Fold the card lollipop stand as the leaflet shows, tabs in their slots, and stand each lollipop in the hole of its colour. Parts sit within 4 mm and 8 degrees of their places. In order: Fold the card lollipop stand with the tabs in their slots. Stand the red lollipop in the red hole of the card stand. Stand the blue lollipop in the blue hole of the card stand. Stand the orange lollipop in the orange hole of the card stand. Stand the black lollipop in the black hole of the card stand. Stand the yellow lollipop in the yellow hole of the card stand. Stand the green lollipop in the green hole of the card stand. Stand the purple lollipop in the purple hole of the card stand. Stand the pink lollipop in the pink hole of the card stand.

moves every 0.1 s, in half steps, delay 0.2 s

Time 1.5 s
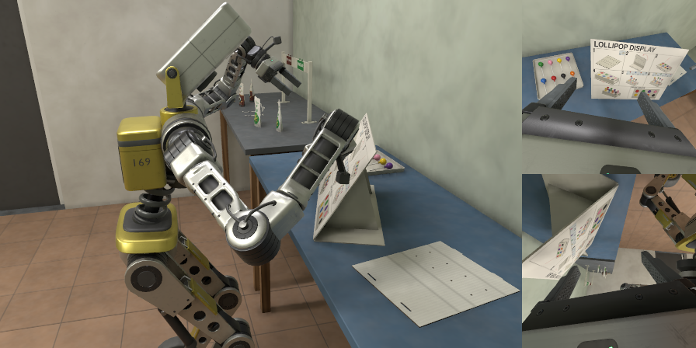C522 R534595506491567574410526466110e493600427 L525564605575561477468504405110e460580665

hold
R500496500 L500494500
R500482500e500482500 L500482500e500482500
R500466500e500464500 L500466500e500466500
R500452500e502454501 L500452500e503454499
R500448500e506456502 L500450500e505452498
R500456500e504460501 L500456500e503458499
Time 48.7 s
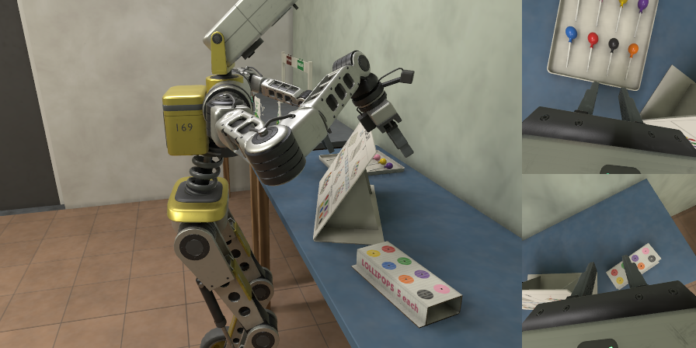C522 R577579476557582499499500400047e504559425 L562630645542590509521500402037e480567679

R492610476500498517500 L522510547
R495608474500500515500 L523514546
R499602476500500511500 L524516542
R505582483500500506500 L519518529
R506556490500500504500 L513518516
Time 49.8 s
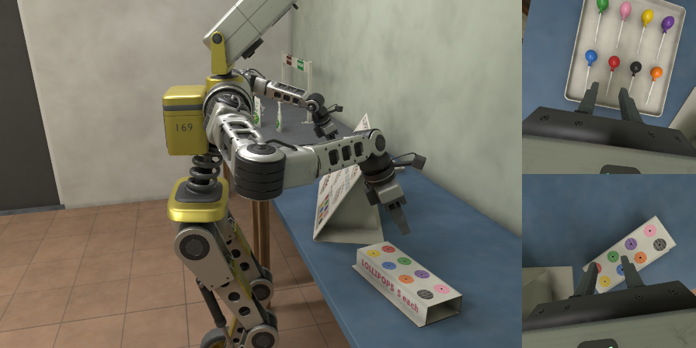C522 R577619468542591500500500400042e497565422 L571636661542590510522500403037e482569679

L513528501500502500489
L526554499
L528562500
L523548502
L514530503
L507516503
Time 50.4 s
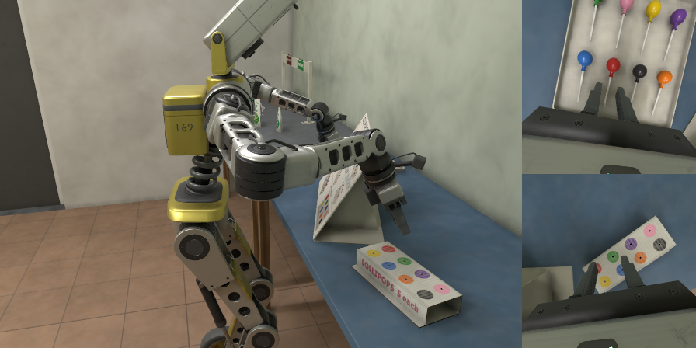C522 R577619468542591500500500400042e497565422 L575647661542590509521500402026e486574677

L502506501
L500502500
hold
L500500500500500500474
hold
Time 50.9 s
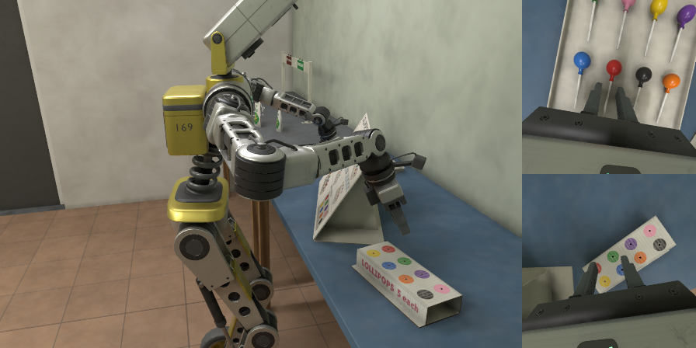C522 R577618468542591500500500400042e497565422 L577650661542590509521500402026e488577676

hold
hold
hold
hold
R505492509502502501500 L501484498
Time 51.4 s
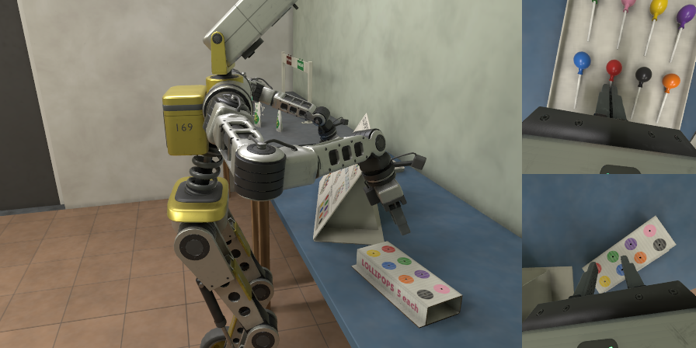C522 R577618468542591500500500400042e497565422 L577650661542590509521500402002e488577676

R510484517503504503500 L504466495
R519472529505504504500 L510444487
R525462540506506507500e553500519 L515426474500502500500
R527460545509508510500 L524406460500508496500
R528460543509510510500 L531396448497516492500
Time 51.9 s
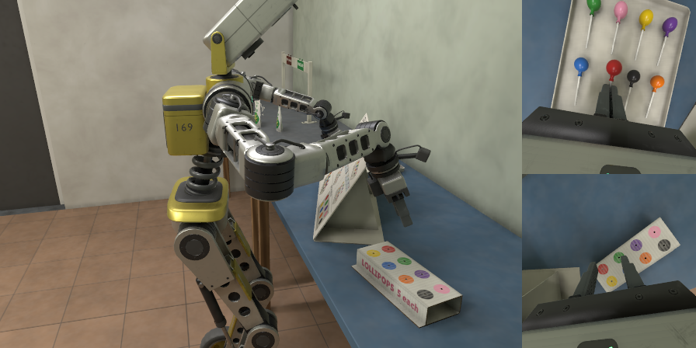C522 R580613473539592502496503400042e504566425 L579639658542590509521500402002e489575677

R526460543511510511500 L536394441495520490500
R526460544511512511500 L539396434496522488500
R526460544513512511500 L541400428496526488500e541494488
R527460545515512512500 L543402424495528485500e547494484
R527460545514514514500 L545408419496532483500e550496481
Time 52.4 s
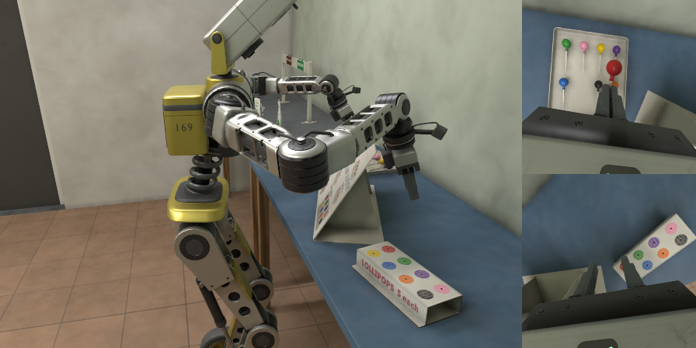C522 R587602485530595508485512402042e519565433 L588611642551586498502496400002e496573675

R526460544514514514500 L544414414494534483500
R526460544516516515500 L546418406493538480500
R526460544518516515500 L542424398494542478500
R527460547515516517500 L538436388494544478500
R525460546515516517500 L533446382492544477500
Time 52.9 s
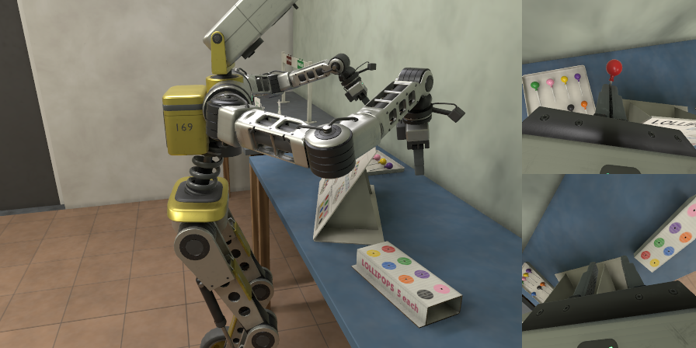C522 R593592496519597517471522407042e530563441 L599589620560577477472494404002e508572670

R527460547518516515500 L527460377492544477500
R527460545518516515500 L517470374492544477500
R527460545516516515500 L510480371492542477500
R527460547514514514500 L504490370493538480500
R527460547514514514500 L496498369494534483500
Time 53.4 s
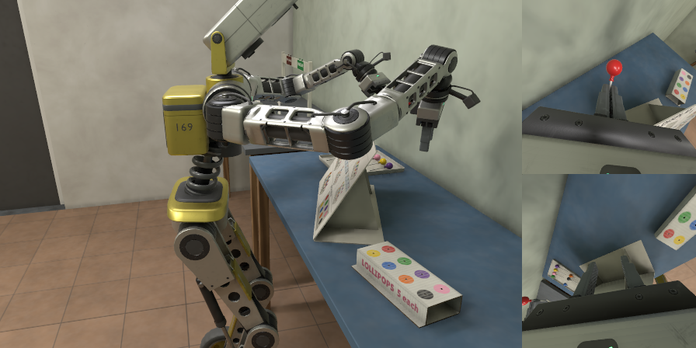C522 R600581509507595529454529416042e541558454 L607577588559562448435498424002e523575659

R527460547514514514500 L491502370495530485500
R526462549515514512500 L488506371496524488500
R526464549513512511500 L486510378495518490500
R521474545510510508500 L487510402497510492500
R513488544508508507500 L490510432499504497500
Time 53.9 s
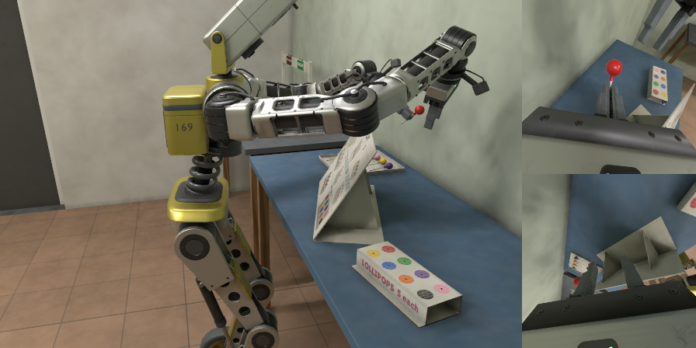C522 R607571522499591541439533427042e548552470 L605578552549551430416505445002e535579643

R498512542 L495504464
R486532540502502501491
R484534530
R487524521
R494512510
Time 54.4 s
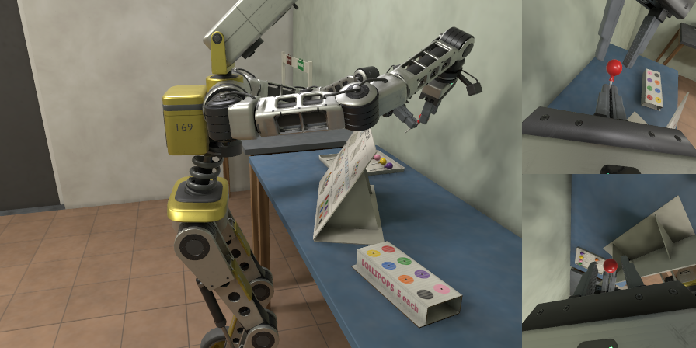C522 R608572533497589546434533432042e550551479 L604579540548550428415507448002e539581633

hold
R500500500
R500500500500498500488
hold
hold
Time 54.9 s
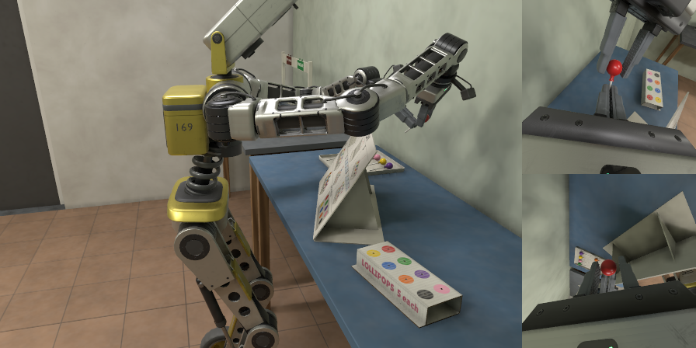C522 R607575535497589546435533432025e550554477 L603579540548550428415507448002e539581634

hold
R500500500500500500496 L500500500500500500532
hold
hold
hold
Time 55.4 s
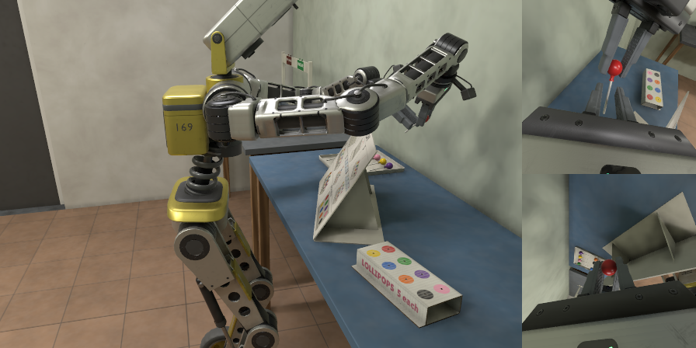C522 R606575535497589546435533432025e550554478 L603579540548550428415507448034e539581634

R502496484497498497500 L492496514499496502500
R504492457492494493500 L480488539502490505500
R499500426486486486500 L468480569503484508500
R489520403478478479500 L461478594503478510500
R480538393474472473500 L458482608503474514500e455476581
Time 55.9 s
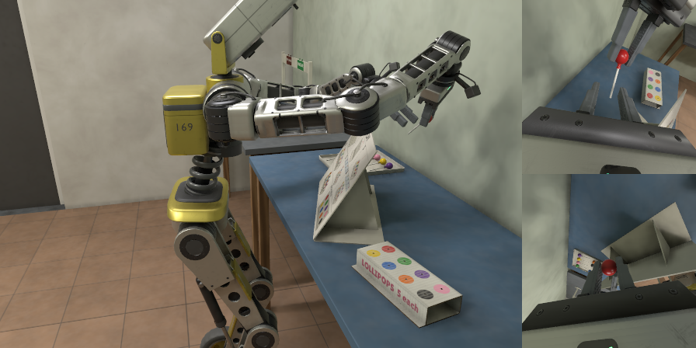C522 R607574529499591542439533428025e549553476 L601577546550552431417505444034e538580637

R474546397472470472500 L457486614505472515500
R473548405470470471500 L458490617505472515500
R472548414470470471500 L460496618504470517500
R467550420470470471500 L462506618505468519500
R461554424470470471500 L463516621505466519500
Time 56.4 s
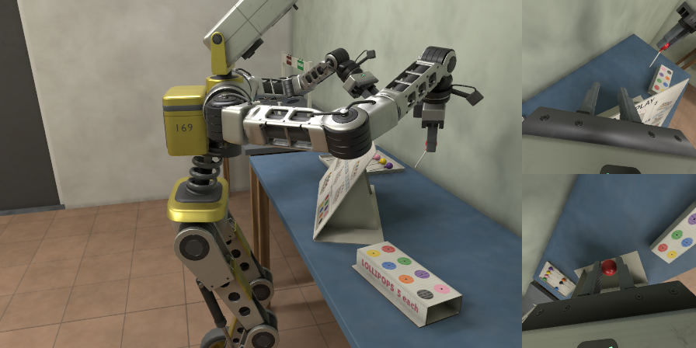C522 R601584502516597521468525409025e540558454 L589573575559560446434498425034e525575657

R454560430472470472500 L465526622505464519500
R442568439474472473500 L466534620507462520500
R433576452478476479500 L468544614507464520500
R427580467486484486500 L471554611506466517500
R434576483 L475564608506466517500
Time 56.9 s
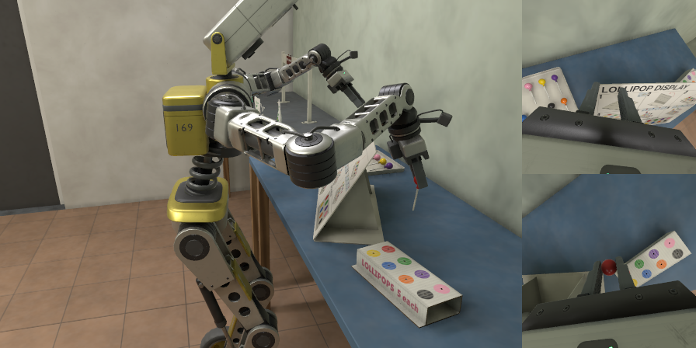C522 R589601483539592503498504400025e520565433 L580579607562573470462493408034e505570672

R449566493498498499500 L476568604506468517500
R468552498 L480574600505470515500
R485534500 L482578596505470515500
R496520500 L482582594505472515500
L484582590504476512500
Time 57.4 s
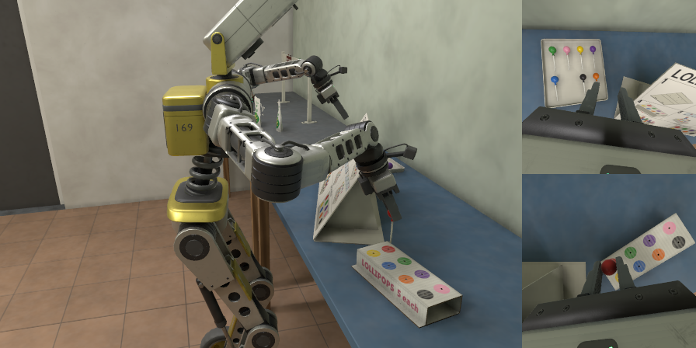C522 R575618480542591501504500400025e504568425 L573597635556582491492494400034e484565679

R500502500 L485584588505478510500
L485586587505480510500
L489590584503480510500
L489590582503482510500
L493580568502486507500
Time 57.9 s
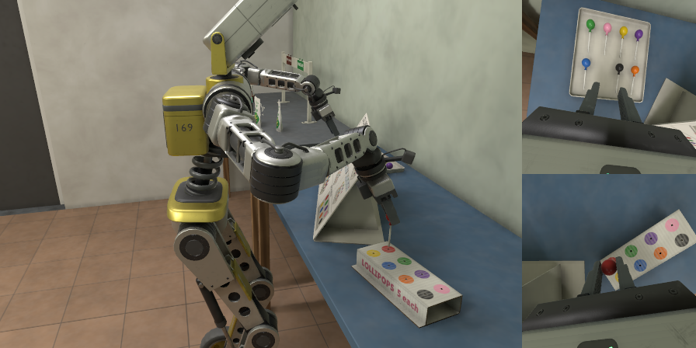C522 R575620480542591501504500400025e504568425 L569620659547588505514498401034e476562680

L499558547
L501534524
L502514507
hold
hold
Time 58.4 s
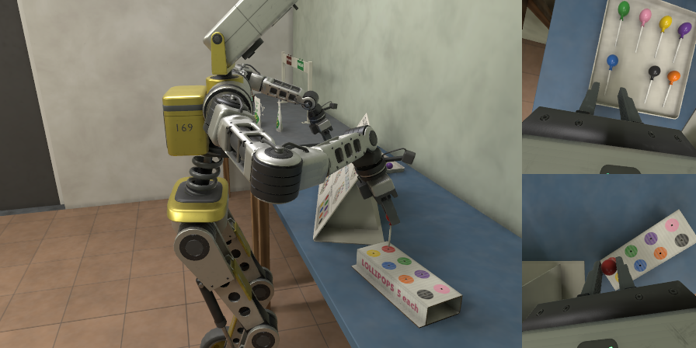C522 R575620480542591501503500400025e504568425 L568636673543590509522499403034e477564680

R501504498 L513528505502502501492
R501506498 L525554512
R500508500 L529562509500502500500
R500508500 L523548507e526526493
R500510500 L514530503
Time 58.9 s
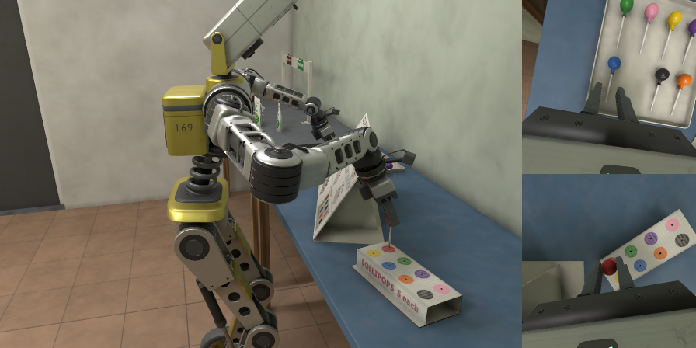C522 R575621480542591501503500400025e504568425 L572646674542590509521500402026e481571679

R500512500 L510514502
hold
hold
hold
L499500502500500500474
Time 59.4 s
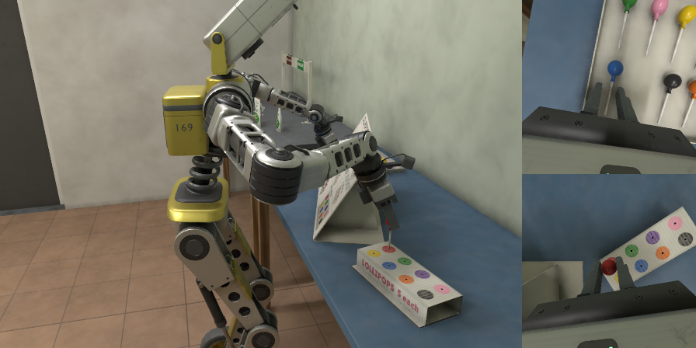C522 R575623480542591501503500400025e504569425 L574650675543590509521500402026e484573678

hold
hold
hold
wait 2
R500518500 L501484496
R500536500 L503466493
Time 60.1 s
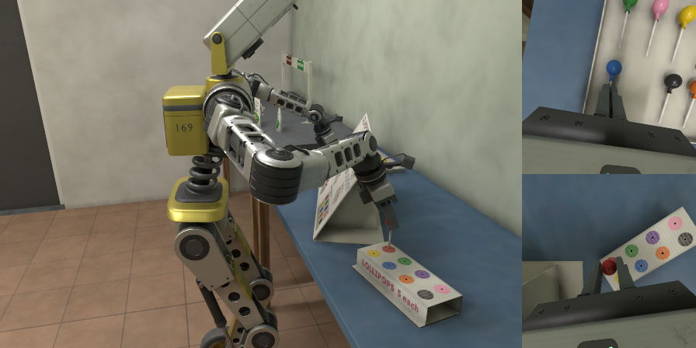C522 R575623480542591501503500400025e504569425 L574650675543590509521500402002e484573678

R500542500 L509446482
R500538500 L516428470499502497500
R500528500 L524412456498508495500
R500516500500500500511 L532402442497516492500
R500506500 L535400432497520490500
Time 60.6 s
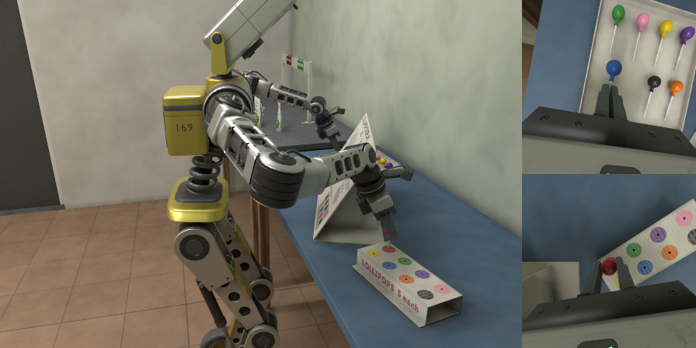C522 R575632480542591501503500400025e505571426 L576637670544589508520499402004e484570679

R500502500 L537404427498524488500
L538406425496526488500
R500496500500500500506 L538408420494528487500
R500480500e504488501 L538412414493530484500
R504458501 L537416411494532483500
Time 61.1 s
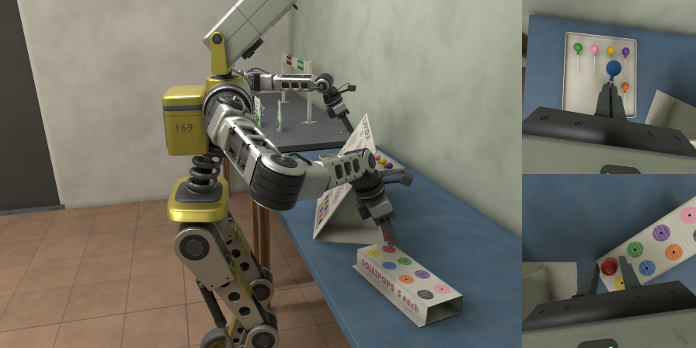C522 R575633480542591501503500400036e505572426 L585613653552585497501496400002e488569678

R520432504503504503500 L537420407495536481500
R536414508507508509500 L535424400493538480500
R550410515513512516500 L534432393493540480500e554504476
R555414524518518520500 L531440390493540480500e556504473
R555416535521522523500 L526450384494540478500e558508467
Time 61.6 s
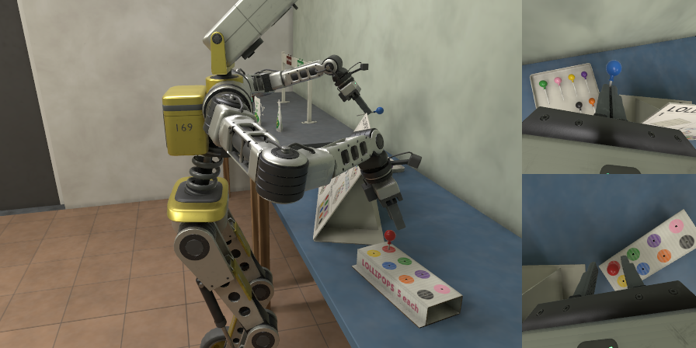C522 R579620480540592502501502400042e508568427 L595590628561575475469493405002e501572674

R551420546522524526500 L522458380494540478500
R547424555524524527500 L517468375493538480500
R545428561526524527500 L515478375492534482500
R541430566526526527500 L511488373494532483500
R539432571526526527500 L507494374495528485500
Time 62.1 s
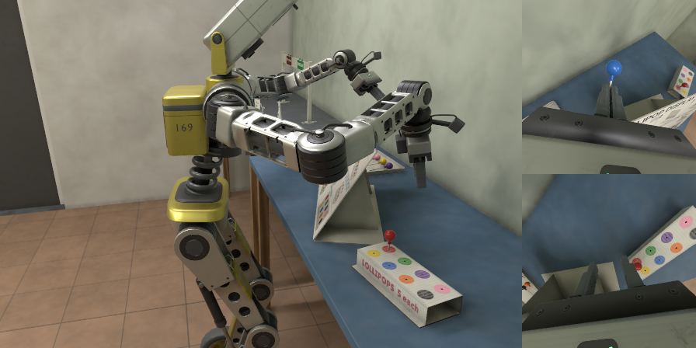C522 R593597491520597515479519404042e528564439 L602578597559562448436498423002e517574664

R539432576526526527500 L502500374496526488500
R538434579524526527500 L502504376496522488500
R539436582523524524500 L500510375495518490500
R536440583522522521500 L497512381497514492500
R528454577519518518500 L497512404500508496500
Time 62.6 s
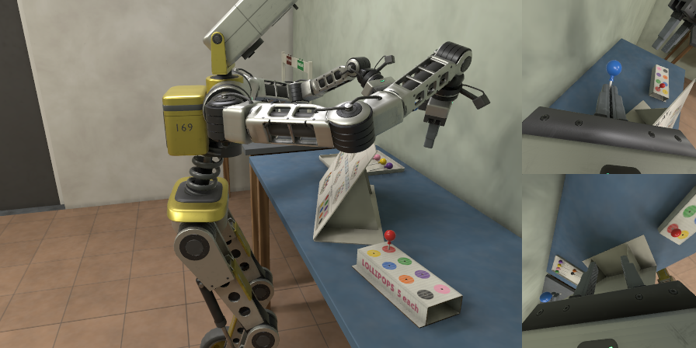C522 R603579511500593535451531419042e544555461 L604576562551552432418504442002e531578648

R518472569512514513500 L497510432
R502502555506508507500 L499506465
R489528543504502501491
R486534529 L500500500
R489524522500500500500
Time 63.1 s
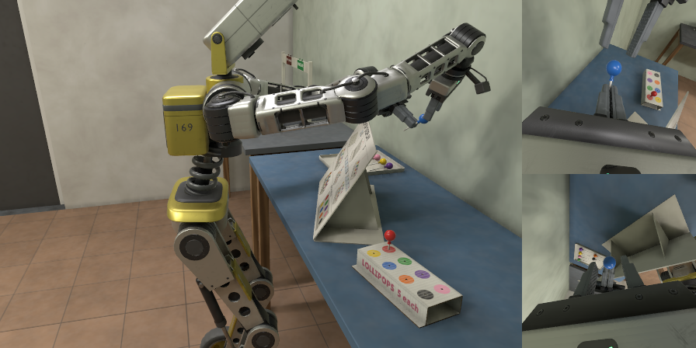C522 R609569530492587548435532431042e550548481 L604579540548549428415507448002e539580634

R493512512
R499504504500500500488
hold
hold
hold
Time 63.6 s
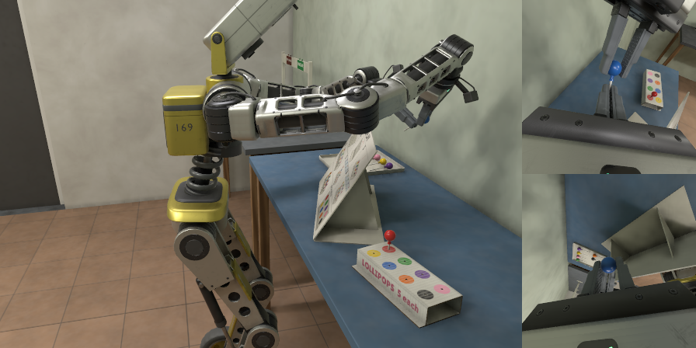C522 R606575535492587549435533431025e550553479 L604579540549549428415507448002e539580634

R500500500 L498500499500502500532
hold
hold
hold
R500498496498500499500 L498500506
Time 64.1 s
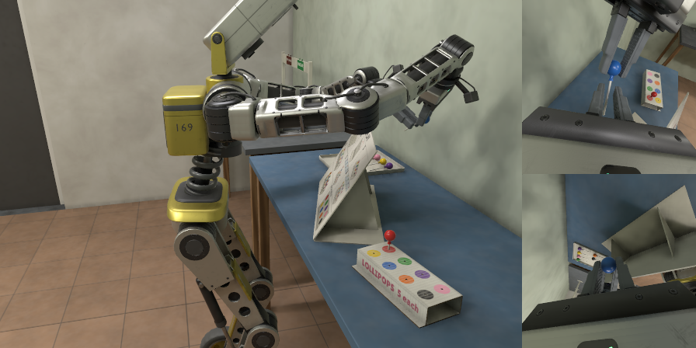C522 R606574535492587549435533432025e550553479 L604579540549549428415507448032e539580634

R497496469494496493500 L488492530501494503500
R494496439490488487500 L475484559502486507500
R476512413483480483500 L465478589502478512500
R458534400475474475500 L461478611503476514500
R449550394470470471500 L462482623505474515500
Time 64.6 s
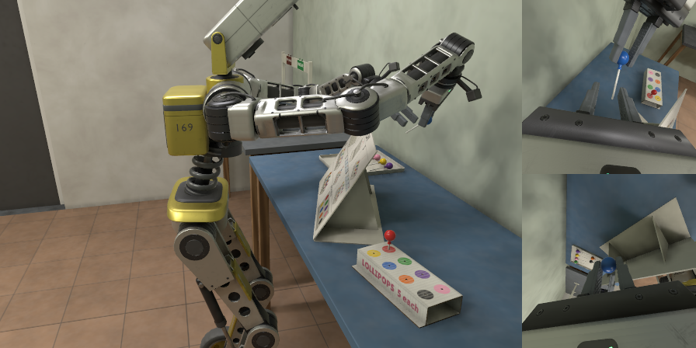C522 R605574527495590544441533426025e548553470 L600577549551551431418505442034e534579643

R448552398470468471500 L464486625507470516500
R447554404470468471500 L463492627506468517500e433470577
R448556409470468471500 L465500628505466519500
R448558409471470469500 L464510630507464520500
R446560408470470471500 L467522629506460522500
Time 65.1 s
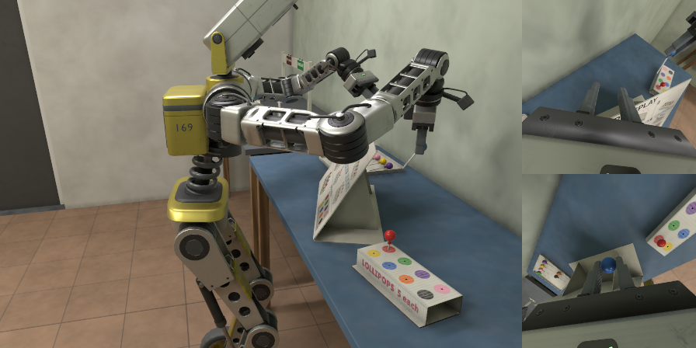C522 R594586502511597522469524408025e536560447 L590573578559561447435498424034e522574660

R446560408473472475500 L469536628506458522500
R445562410476476478500 L471550624508458524500
R446568414485484483500 L474568615508458524500
R447570421491490490500 L477584603508458523500
R458564438 L481600587506458522500
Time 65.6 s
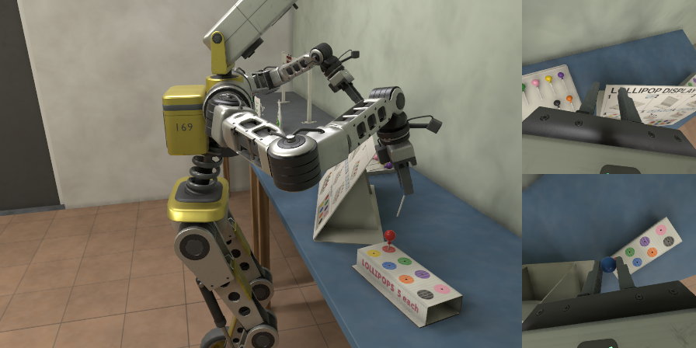C522 R578604475534594503501502400025e503564424 L581582615560576476471493405034e498568675

R471556459 L485610571507460520500
R485542477 L488620551508466518500
R493528491 L491624535506470517500
R499514497 L493628519505472515500
L495624507504476512500e523538485
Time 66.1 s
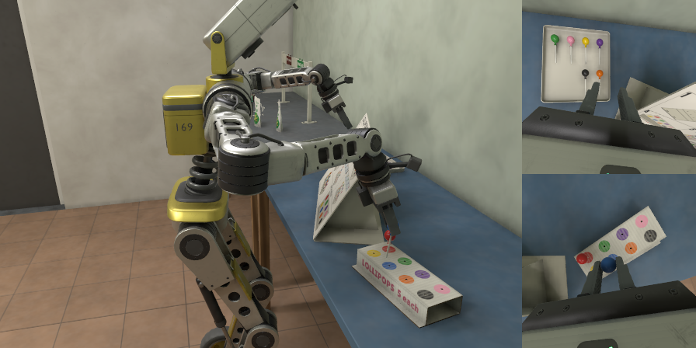C522 R570619462537593501504500400025e490562421 L576611635549587501507497400034e492572677

L500596500502486507500e520530487
L503560497501494503500
L501530496
hold
hold
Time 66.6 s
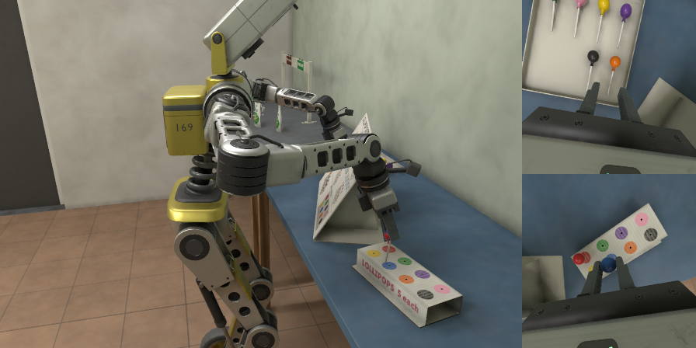C522 R570620462537593501503500400025e490563421 L576635636541591509522500402034e495579674

hold
R502496501497500490500
R502492501494500483500
R500496500495500485500
R501504498497500490500
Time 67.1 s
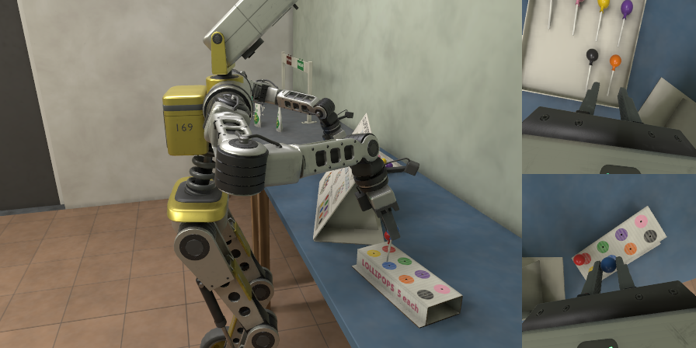C522 R570619462541591500503499400025e489562421 L576637636541591509522500402034e496579674

R502506501
hold
R500500500
hold
hold
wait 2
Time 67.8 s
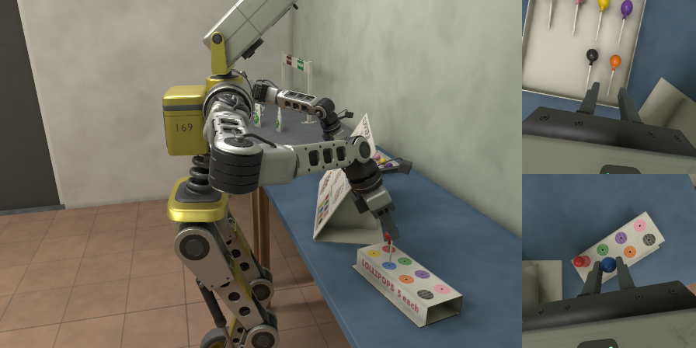C522 R570620462546589498503497400025e487562420 L576636636541591509522500402034e496579674

R501504498 L514528497500500500492
R499508497 L527556496
R499510497 L529562498
R498508499 L523548502
R500510500 L514532503
R500512500 L508516501
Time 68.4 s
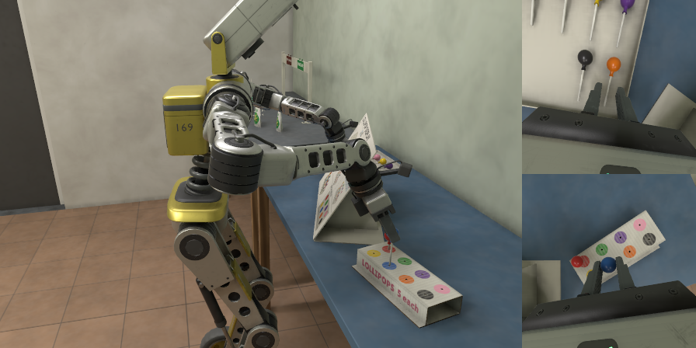C522 R570621462546589498503496400025e487562420 L581647635541591509522500402026e499584671

L504506501
R500502500
hold
L500500500500500500474
hold
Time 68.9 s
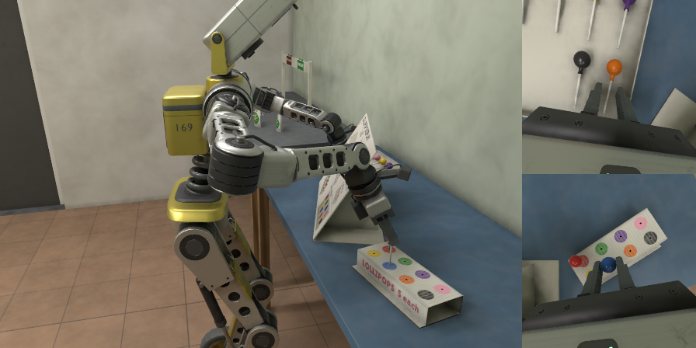C522 R570623462546589498503497400025e487562420 L582650636541591509522500402026e500586670

hold
hold
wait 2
R500518500 L500484500
R500534500 L501466498
R500542500 L505442498
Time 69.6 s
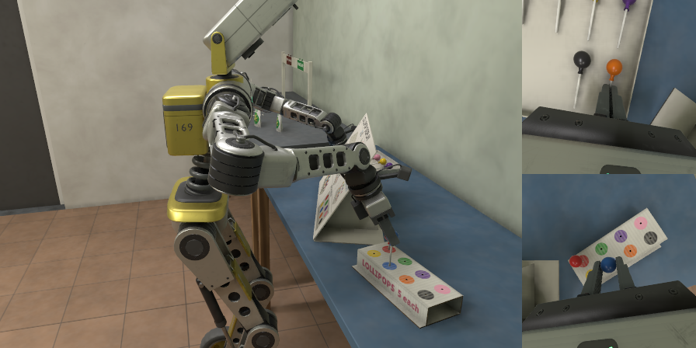C522 R570623462546589498503496400025e487562420 L582650636541591509522500402002e500586670

R500538500 L510422497499504497500
R500528500 L517398494498512495500
R500516500500500500511 L522384487497520490500
L527378485497528486500
L529378481494534483500e498462510
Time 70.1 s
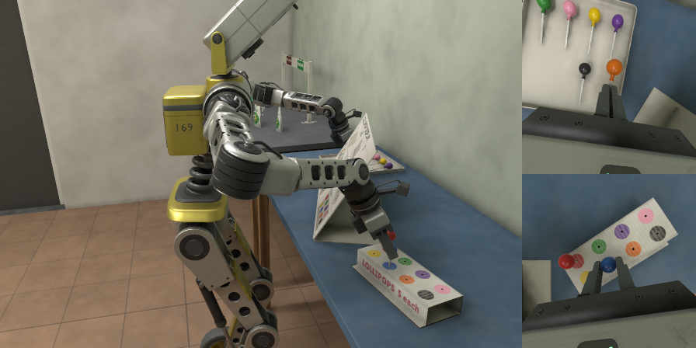C522 R570633462546589498503497400025e489564421 L585629635544589506516498401002e501579672

R500500500 L533380476493540480500
R500496500500500500506 L533386470494544478500
R500480504 L533398459492546476500
R502456512 L531410448492546476500
R514430531505504504500 L527424436492546476500
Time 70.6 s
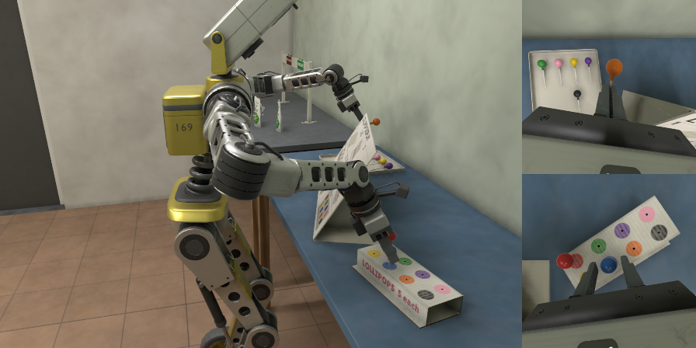C522 R570633462546589498503497400042e489564421 L592600629556582486484494401002e501572673

R530414550509510510500 L524438421492548476500
R542414564513514516500e584508520 L523452404492546476500
R548420570518516520500e598502530 L521462388492544477500
R550424575521520523500 L514472377493540480500
R549426577524522527500 L511482373494534483500
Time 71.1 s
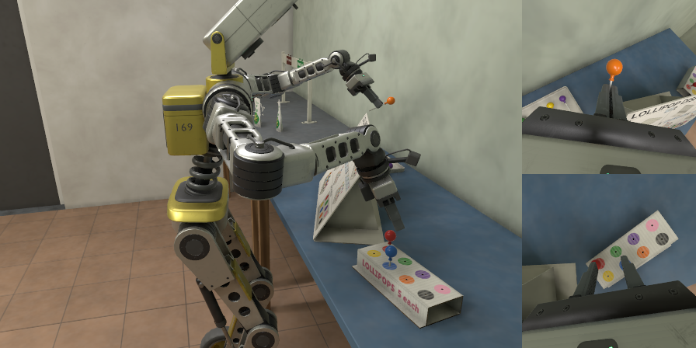C522 R577613473539592502495504400042e505565425 L600580607560564452440497420002e513574667

R551428578526524527500 L507492374495528485500
R551430578528524528500 L507498374496524488500
R552430581529526531500 L504502375497520490500
R552430581529526531500 L502504374497516490500
R554430581528526528500 L502508376497512492500
